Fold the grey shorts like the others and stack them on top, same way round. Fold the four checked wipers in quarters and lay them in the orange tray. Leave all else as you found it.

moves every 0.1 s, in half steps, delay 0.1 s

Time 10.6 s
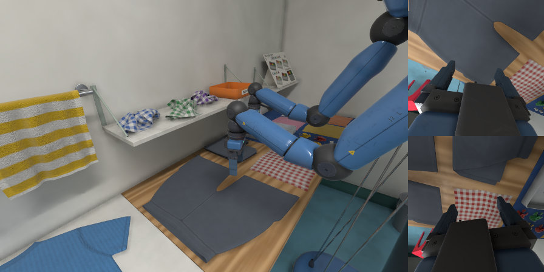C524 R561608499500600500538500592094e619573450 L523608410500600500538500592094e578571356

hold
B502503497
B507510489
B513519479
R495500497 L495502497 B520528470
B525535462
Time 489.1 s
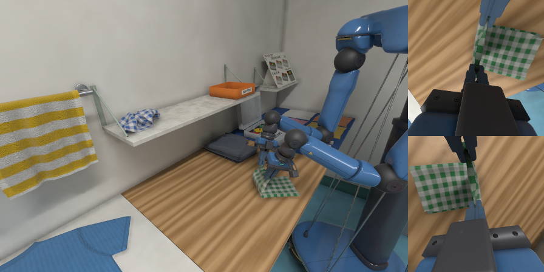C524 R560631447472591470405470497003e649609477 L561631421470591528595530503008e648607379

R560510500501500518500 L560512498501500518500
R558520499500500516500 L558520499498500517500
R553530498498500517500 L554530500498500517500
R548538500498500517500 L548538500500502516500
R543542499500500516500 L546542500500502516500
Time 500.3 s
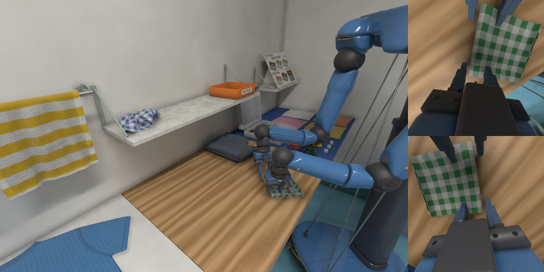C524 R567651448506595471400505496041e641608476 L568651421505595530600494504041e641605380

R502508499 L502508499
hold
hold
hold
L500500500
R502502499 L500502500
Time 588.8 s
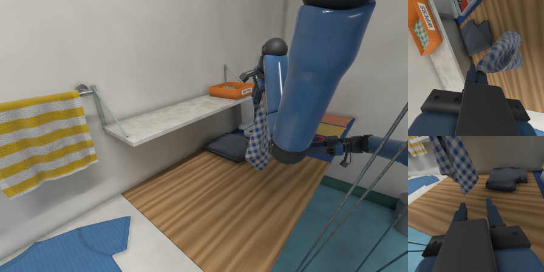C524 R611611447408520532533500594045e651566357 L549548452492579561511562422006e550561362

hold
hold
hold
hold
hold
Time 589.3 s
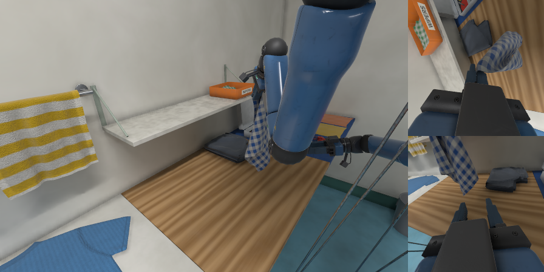C524 R611611447408520532533500594045e651566357 L549548452492579561511562422006e550561362

hold
hold
hold
hold
hold
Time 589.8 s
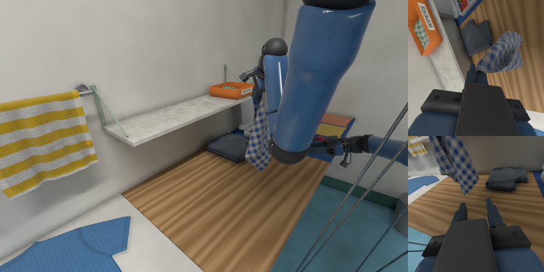C524 R611611447408520532533500594045e651566357 L549548452492579561511562422006e550561362

hold
hold
hold
hold
hold
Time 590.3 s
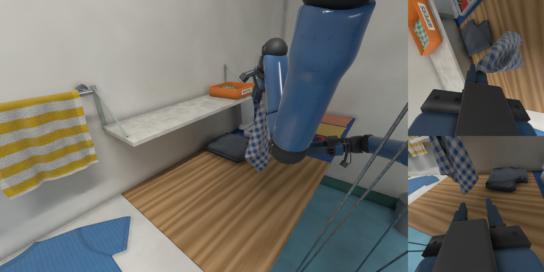C524 R611611447408520532533500594045e651566357 L549548452492579561511562422006e550561362

hold
hold
hold
hold
hold
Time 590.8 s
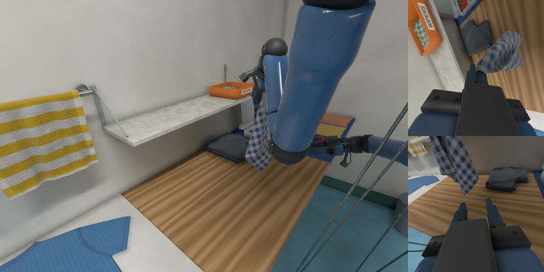C524 R611611447408520532533500594045e651566357 L549548452492579561511562422006e550561362

hold
hold
hold
hold
hold
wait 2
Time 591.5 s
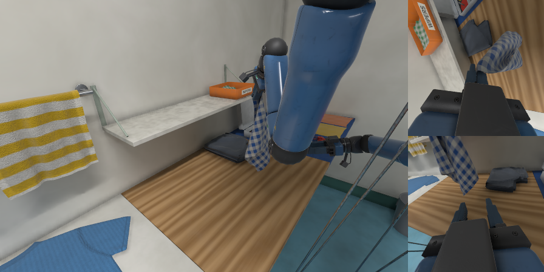C524 R611611447408520532533500594045e651566357 L549548452492579561511562422006e550561362

hold
hold
hold
hold
hold
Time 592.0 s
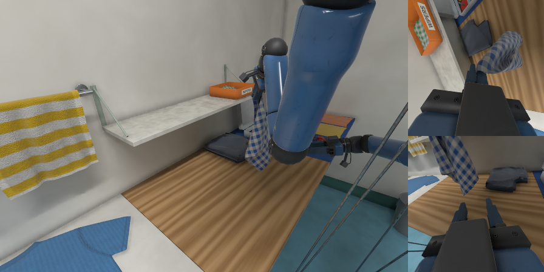C524 R611611447408520532533500594045e651566357 L549548452492579561511562422006e550561362

hold
hold
hold
R496496501
R490492503500496500500
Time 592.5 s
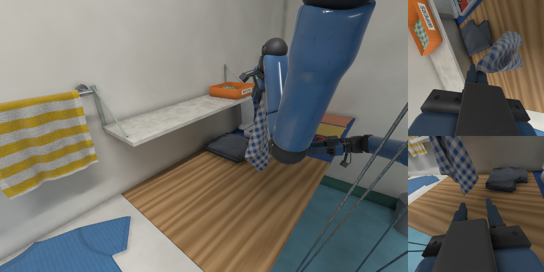C524 R611611447408520532533500594045e651566357 L549548452492579561511562422006e550561362

R481486507500490500500
R472482512502486499500
R462476512502480499500
R456472512502474499500
R450470514502472499500
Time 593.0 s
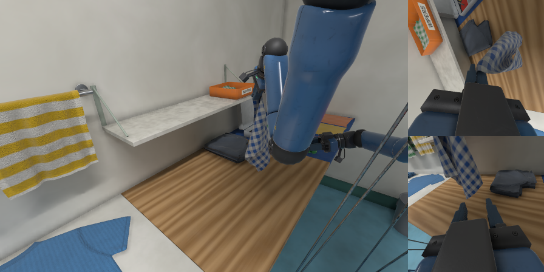C524 R603606450404520519520499598045e652566365 L549548451492579561511562422006e550561362

R445472511502472499497
R444476509502472501500
R444480507502470501500
R444484507502470499500
R445488504502470499500
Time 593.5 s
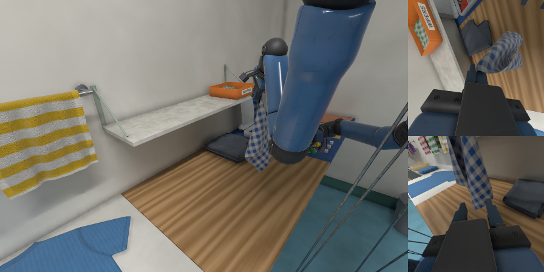C524 R589600452402520495495497600044e651565379 L549548451492579561511562422006e550561362

R445494502502470499500
R444498501502472499500
R446500498502472501500
R447500496502472501500
R455498494502478499497
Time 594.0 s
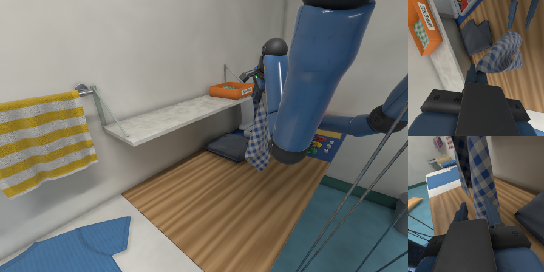C524 R574599453407520468467495594042e644558398 L549548452492579561511562422006e550561362

R465498493501484498500
R476500494502488499500
R487498497502492499500
R496498499
hold
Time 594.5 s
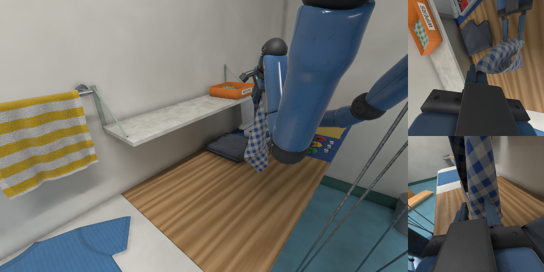C524 R565599451413521455453494588039e637551409 L549548452492579561511562422006e550561362

R500500500
hold
hold
hold
hold
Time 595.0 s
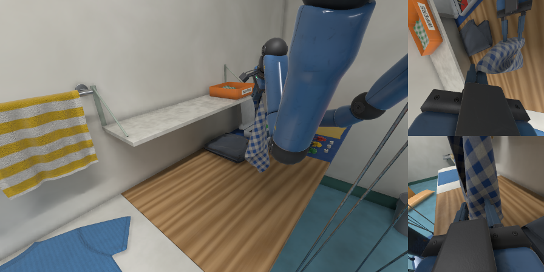C524 R565599451413521455452494588039e637551409 L549548452492579561511562422006e550561362

hold
hold
hold
hold
hold
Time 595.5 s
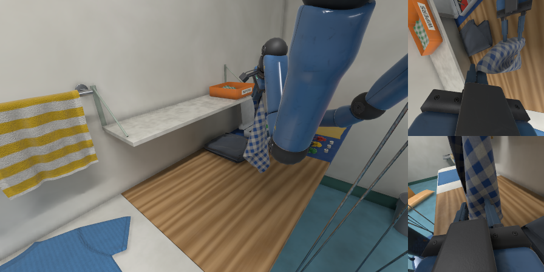C524 R565599451413521455453494588039e637551409 L549548452492579561511562422006e550561362

hold
hold
hold
hold
hold
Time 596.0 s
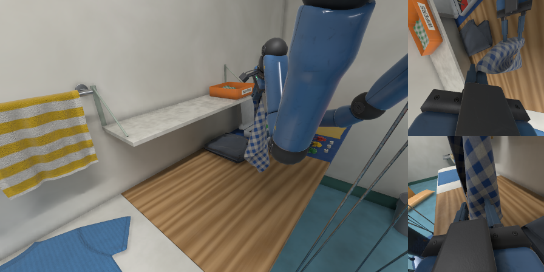C524 R565599451413521455453494588039e637551409 L549548452492579561511562422006e550561362

hold
hold
hold
hold
hold
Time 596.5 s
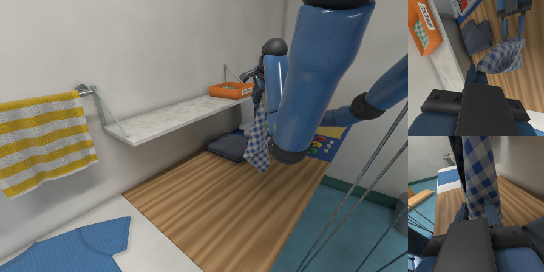C524 R565599451413521455453494588039e637551409 L549548452492579561511562422006e550561362

hold
hold
hold
hold
hold
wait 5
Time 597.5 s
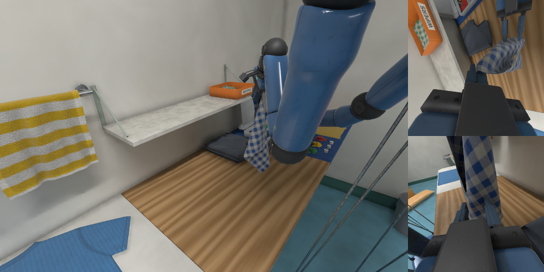C524 R565599451413521455453494588039e637551409 L549548452492579561511562422006e550561362

hold
hold
hold
hold
hold
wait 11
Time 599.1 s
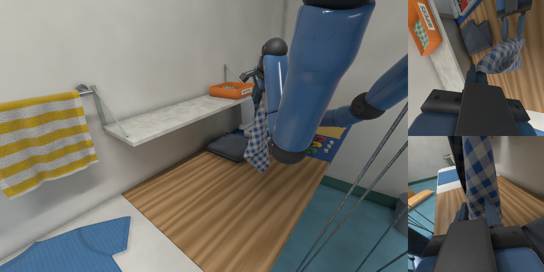C524 R565599451413521455453494588039e637551409 L549548452492579561511562422006e550561362

hold
hold
hold
hold
hold
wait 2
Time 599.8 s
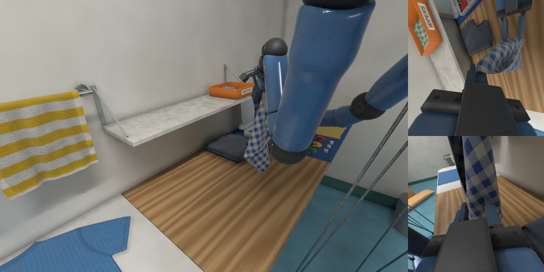C524 R565599451413521455453494588039e637551409 L549548452492579561511562422006e550561362

hold
hold
hold
hold
hold
hold
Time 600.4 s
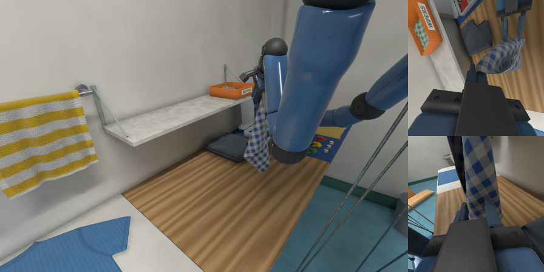C524 R565599451413521455453494588039e637551409 L549548452492579561511562422006e550561362

hold
hold
hold
hold
hold
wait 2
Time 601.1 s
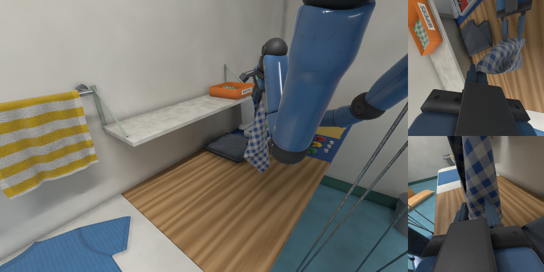C524 R565599451413521455453494588039e637551409 L549548452492579561511562422006e550561362

hold
hold
hold
hold
hold
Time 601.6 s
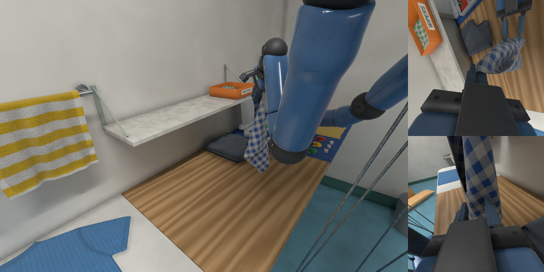C524 R565599451413521455453494588039e637551409 L549548452492579561511562422006e550561362

hold
R504500499
R507498496
R512494492
R518492491
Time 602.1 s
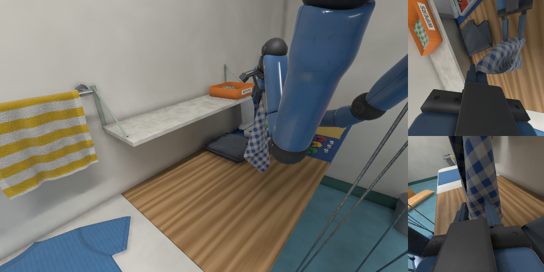C524 R565599451413521455452494588039e638552409 L549548452492579561511562422006e550561362

R524486487
R527480484
R523476486
R515472486
R509472487
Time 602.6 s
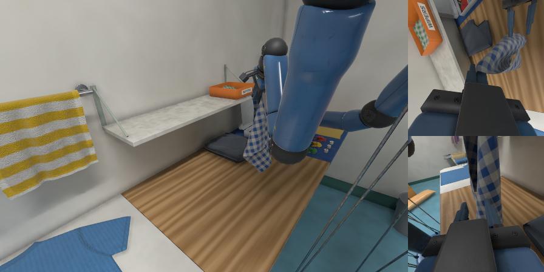C524 R571594448413521455453494588039e642557401 L549548452492579561511562422006e550561362

R506476492
R503484495
R499490498
hold
R500498500
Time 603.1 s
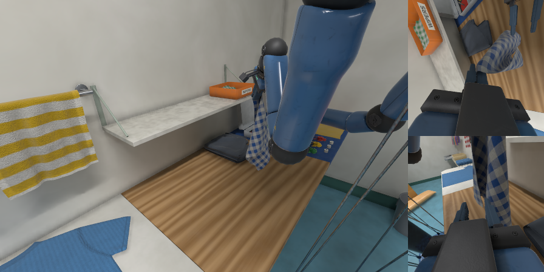C524 R573589446413521455453494588039e643559397 L549548452492579561511562422006e550561362

hold
hold
hold
hold
hold
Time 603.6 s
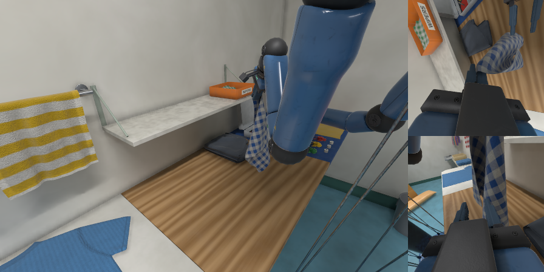C524 R573589446413521455453494588039e643559397 L549548452492579561511562422006e550561362

hold
hold
hold
hold
hold
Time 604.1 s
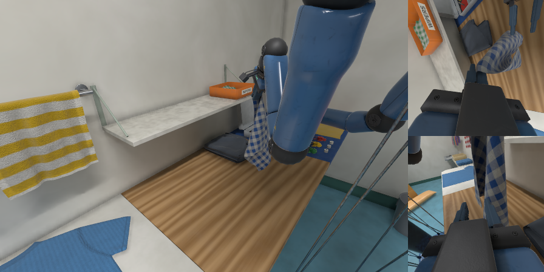C524 R573589446413521455453494588039e643559397 L549548452492579561511562422006e550561362

hold
hold
hold
hold
hold
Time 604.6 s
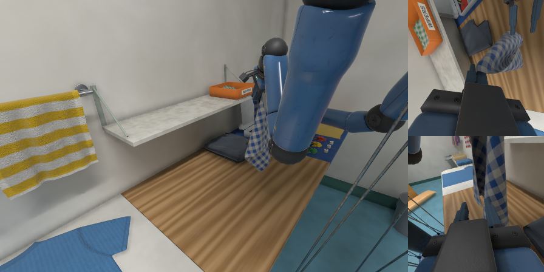C524 R573589446413521455453494588039e643559397 L549548452492579561511562422006e550561362

hold
hold
hold
hold
hold
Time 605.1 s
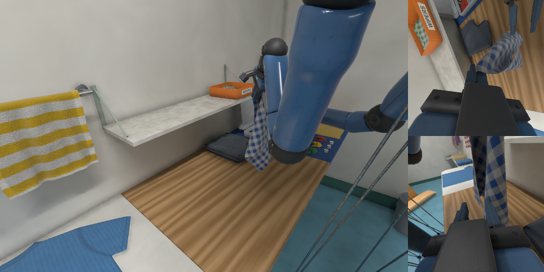C524 R573589446413521455453494588039e643559397 L549548452492579561511562422006e550561362

hold
hold
hold
hold
hold
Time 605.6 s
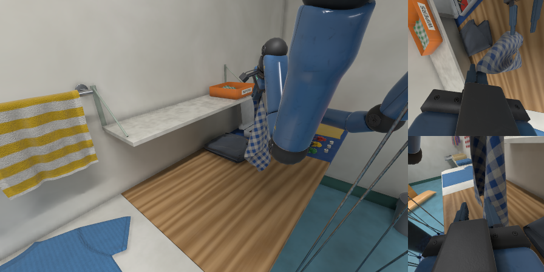C524 R573589446413521455453494588039e643559397 L549548452492579561511562422006e550561362

hold
hold
hold
hold
hold
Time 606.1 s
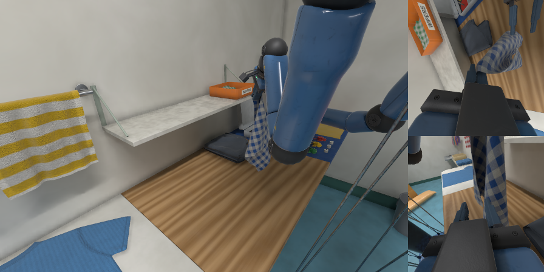C524 R573589446413521455453494588039e643559397 L549548452492579561511562422006e550561362

hold
hold
hold
hold
hold
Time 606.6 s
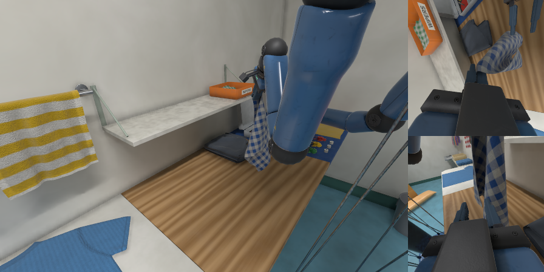C524 R573589446413521455453494588039e643559397 L549548452492579561511562422006e550561362

hold
hold
hold
hold
hold
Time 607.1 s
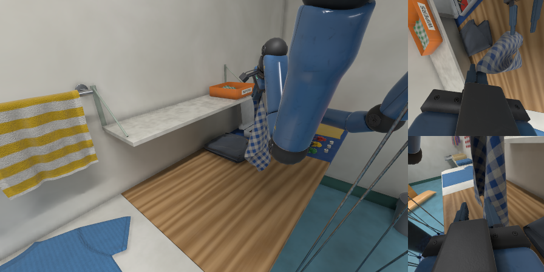C524 R573589446413521455453494588039e643559397 L549548452492579561511562422006e550561362

hold
hold
hold
hold
hold
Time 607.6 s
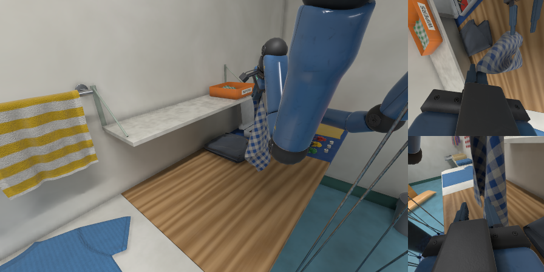C524 R573589446413521455453494588039e643559397 L549548452492579561511562422006e550561362

hold
hold
hold
hold
hold
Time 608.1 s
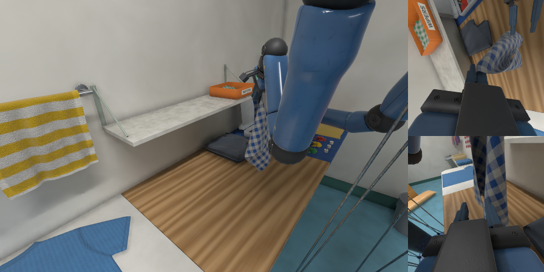C524 R573589446413521455453494588039e643559397 L549548452492579561511562422006e550561362

hold
hold
hold
hold
hold
hold
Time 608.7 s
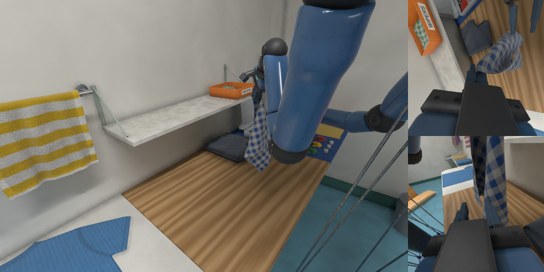C524 R573589446413521455453494588039e643559397 L549548452492579561511562422006e550561362

hold
hold
hold
hold
hold
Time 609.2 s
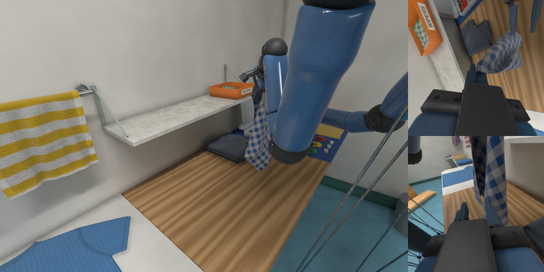C524 R573589446413521455453494588039e643559397 L549548452492579561511562422006e550561362

hold
hold
hold
hold
hold
